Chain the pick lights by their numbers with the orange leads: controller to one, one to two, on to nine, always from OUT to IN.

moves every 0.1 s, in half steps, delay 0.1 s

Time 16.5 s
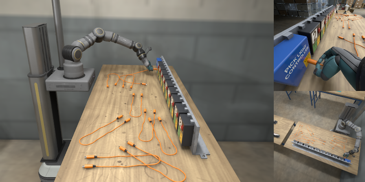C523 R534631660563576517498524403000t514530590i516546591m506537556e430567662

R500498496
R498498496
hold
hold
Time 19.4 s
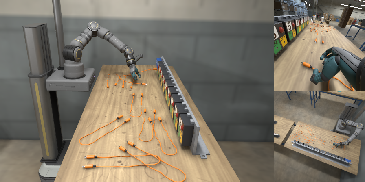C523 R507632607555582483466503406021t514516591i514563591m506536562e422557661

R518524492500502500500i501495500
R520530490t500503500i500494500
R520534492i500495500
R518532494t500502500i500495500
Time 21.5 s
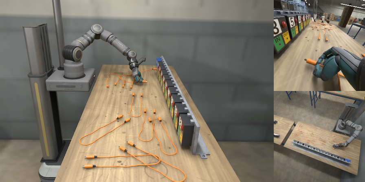C523 R512633607555582486468505406000t515528590i517543591m506536557e426556659

R551468561530456494500
R561500559526460494500
R563516545518472496500
R556522527510484498500
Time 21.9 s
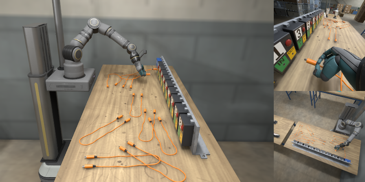C523 R521628617558581512490521403000t514528590i517543591m506536557e427549652

R546522513
R528514504
hold
hold
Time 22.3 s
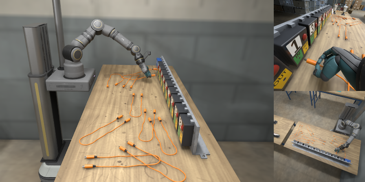C523 R528631620558580517495524403000t514528590i517543591m506536557e432552650

R500500498
hold
hold
R508500498502500504500
R516500496502502510500
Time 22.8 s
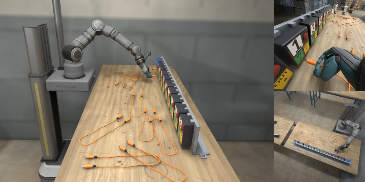C523 R528631620558580517495524403000t514528590i517543591m506536557e432552650

R522500496502502510500
R520500496
R516500498500500502500
R514500498500498500500
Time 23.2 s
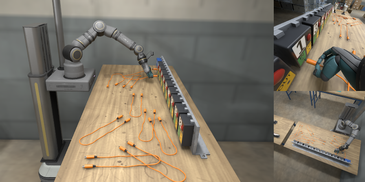C523 R531632620554583517493525403000t514528590i517543591m506536557e436554648

R510500498500494498500
R510498500500492496500
R512498502500492496500
R516500504
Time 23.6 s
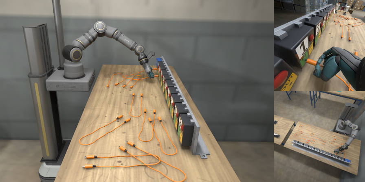C523 R533632620554582518496524403000t514528590i517543591m506536557e436554647

R520500504
R522500506t501504499
R522498506i500496499
Rm500501499
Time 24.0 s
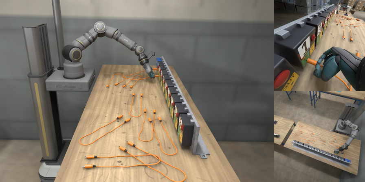C523 R534632620554582519498524403000t514528590i516544591m506536557e438555647

hold
R512500502
R504500498m500500499
R498498496
hold
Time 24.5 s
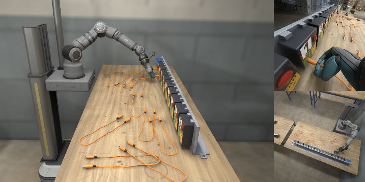C523 R535632620555582519498524403000t514528590i516543591m506537555e437555647

hold
hold
R500500498m500500501
Rm500500502
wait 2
R500498498t500502499i500499499
